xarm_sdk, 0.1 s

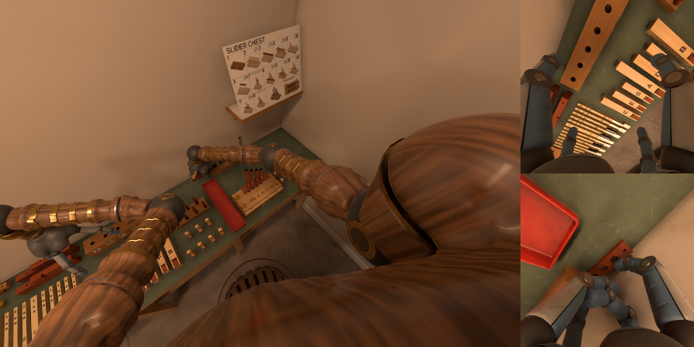R 831 35 798, 34 4 -94, 93 11 35, 0, tips 0 16 156, 32 0 179, 0 -23 113, -32 0 179. L 537 543 979, 0 0 -100, 0 -100 0, 195, tips 0 110 179, 110 0 179, 0 -110 179, -110 0 179. Base. Head -25 56. Camera 103 -28 1715, 50 -24 -83, -42 -91 0
right.set_servo_cartesian([830.6, 34.8, 798.3, 159.8, 0.0, 96.9])
right.set_gripper_position(0)
right.move_thumb(0.0, 15.8, 155.9)
right.move_index(32.1, -0.1, 179.0)
right.move_middle(0.0, -23.1, 113.2)
right.move_ring(-32.2, -0.2, 179.0)
left.set_servo_cartesian([536.5, 542.7, 979.2, 179.9, 0.1, 0.0])
left.set_gripper_position(850)
left.move_thumb(0.0, 109.7, 178.8)
left.move_index(109.8, 0.0, 178.8)
left.move_middle(0.0, -109.8, 178.8)
left.move_ring(-109.8, 0.0, 178.8)
base.move(0.0, 0.0, 0.0)
head.move(-25.1, 56.2)

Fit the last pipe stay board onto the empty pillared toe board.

right.set_servo_cartesian([831.1, 34.1, 787.8, 159.6, 0.0, 96.9])
right.move_thumb(0.0, 20.0, 150.9)
right.move_index(32.5, -0.1, 179.4)
right.move_middle(0.0, -26.3, 113.7)
right.move_ring(-32.4, -0.2, 178.8)
left.set_servo_cartesian([536.4, 542.6, 979.3, 180.0, 0.1, 0.0])
base.move(0.1, -0.1, 0.0)
head.move(-25.0, 56.2)
